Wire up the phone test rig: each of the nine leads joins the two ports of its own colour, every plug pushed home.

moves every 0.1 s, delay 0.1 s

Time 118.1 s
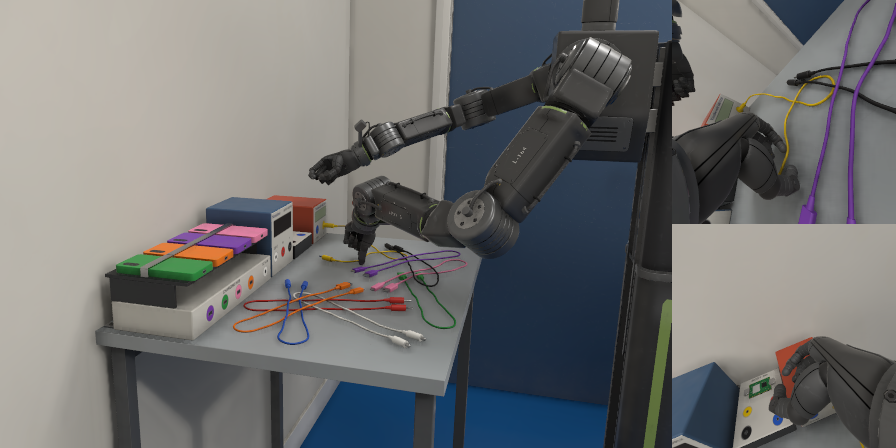C513 R488562643440555441435510575006t515526591i515553592m505537562r492534555l482532550e593522688 L514601604482598504502504400028t512485599i513425602m506464560r492466553l482466547e561559518

Lt498527500i500491499l500500501
Lt499524499i500502501l500500501
Lt502520498i500507501r500500502l500500501
L500506496l500500501
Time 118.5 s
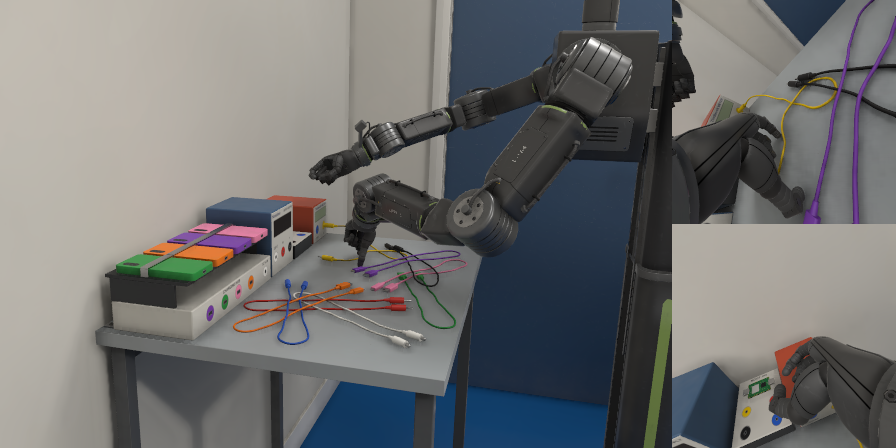C513 R488562643441555441435510575006t515526591i515553592m505537562r492534555l482532550e593522688 L514601604482598502502503400052t508505600i512418601m506464563r492466554l482466548e561559518

L500503496t506506498i500503500l500500501
R500499499 Lt504499500i500505501
L501500498t504494501i501506501l501501501
L501499499t504492502i501506501
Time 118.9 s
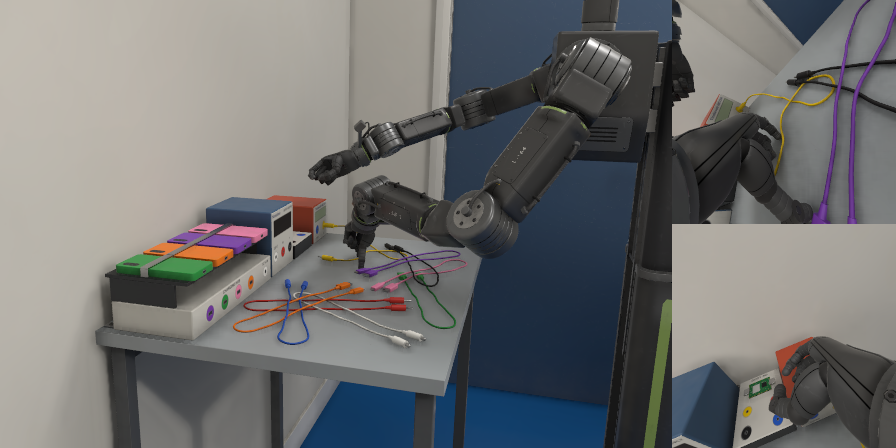C513 R488562643441555441435510575006t515526591i515553592m505537562r492534555l482532550e593522688 L514601603482598503501503400060t512513598i512419601m506464563r492466556l482467549e561559518

L501499499t503489502i501506501
L501499499t502489501
L501499500t501489501i500499500
L501499500t500492500
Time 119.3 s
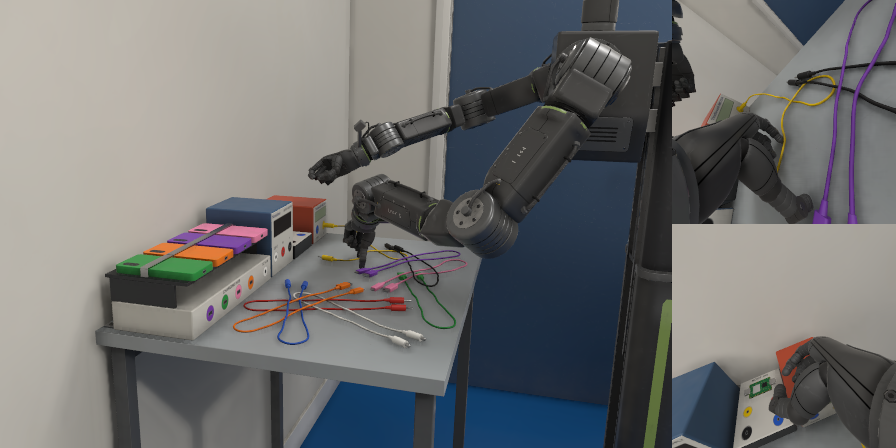C513 R488562642441555441435510575006t515526591i515553592m505537562r492534555l482532550e593522688 L514600603482598503502503400046t514503600i513425602m506464563r492466556l483467550e561559517

R501500499501499499500 L501498500t501495500
R501501497503496498500 L501497500t500498500
R502503493507491496500 L501495501t499500501i500499500
R502506489512485493500 L501493503
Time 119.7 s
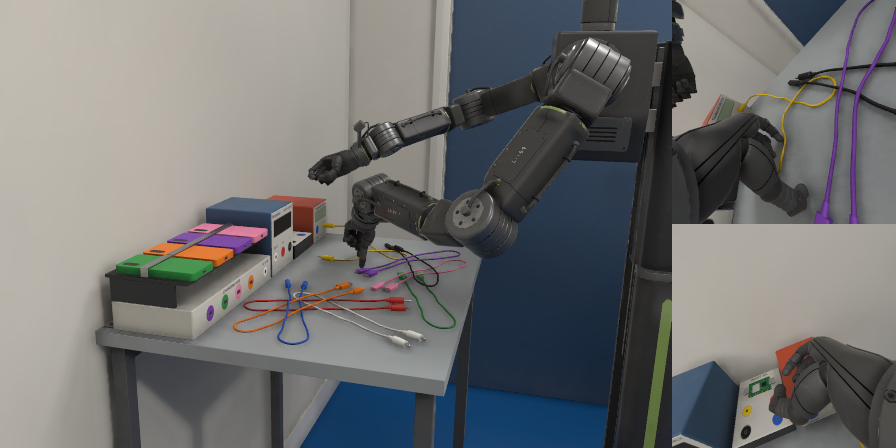C513 R488563642444558441432509573006t515526591i515553592m505537562r492534555l482532550e592520688 L514600603482598503502503400043t514499600i513423601m506464563r492466556l483467550e561559517

R503509485517480490500 L501488506t499501501
R503511482520476488500 L501483507
R503511481522474488500 L501474506
R503511480523473488500e470460479 L500463504
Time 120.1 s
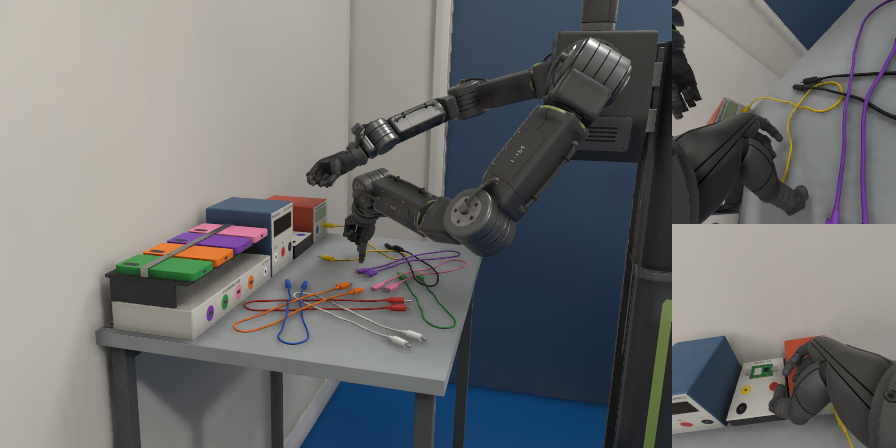C513 R489567637464573442418505558006t515526591i515553592m505537562r492534555l482532550e585511685 L514596605482598503502503400044t513500601i513422602m506464563r492466556l483467550e560558519

R503511479524473489500e470462474 L499456501501499500500
R503511479525473491500 L496455497502497500500
R504512479525473494500 L489459491505493500500
R505513478526473497500 L480467485508487499500
